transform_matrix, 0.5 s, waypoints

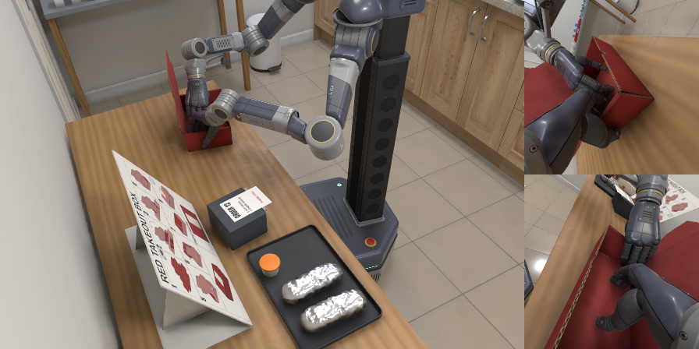R 501 -33 17, 1 0 -100, 19 98 0, 72, tips 16 3 124, 21 91 125, 5 90 125, -13 92 122, -27 94 107. L 526 97 27, 44 1 -90, 0 100 1, 22, tips 15 -31 124, 21 -68 126, 4 -66 125, -13 -64 122, -28 -64 109. Base. Camera 558 1266 916, -13 -73 -67, -97 24 -6
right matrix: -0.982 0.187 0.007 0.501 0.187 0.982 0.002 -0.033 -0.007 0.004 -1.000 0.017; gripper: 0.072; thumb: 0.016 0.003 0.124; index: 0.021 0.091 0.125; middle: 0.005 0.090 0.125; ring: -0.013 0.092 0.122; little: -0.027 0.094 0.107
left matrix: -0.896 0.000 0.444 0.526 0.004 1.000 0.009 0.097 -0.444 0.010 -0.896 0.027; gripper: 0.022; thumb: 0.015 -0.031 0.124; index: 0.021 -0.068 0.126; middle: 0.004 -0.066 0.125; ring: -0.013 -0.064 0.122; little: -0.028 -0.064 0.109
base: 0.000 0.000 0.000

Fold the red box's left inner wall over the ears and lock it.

right matrix: -0.983 0.182 -0.003 0.501 0.182 0.983 0.001 -0.035 0.003 0.001 -1.000 0.005; gripper: 0.074; thumb: 0.015 0.002 0.124; index: 0.021 0.090 0.125; middle: 0.005 0.091 0.126; little: -0.028 0.094 0.108
left matrix: -0.917 0.062 0.394 0.525 0.013 0.992 -0.126 0.103 -0.399 -0.110 -0.910 0.021; gripper: 0.000; thumb: 0.021 -0.070 0.104; index: 0.020 -0.043 0.117; middle: 0.004 -0.056 0.121; ring: -0.012 -0.058 0.120; little: -0.028 -0.062 0.109
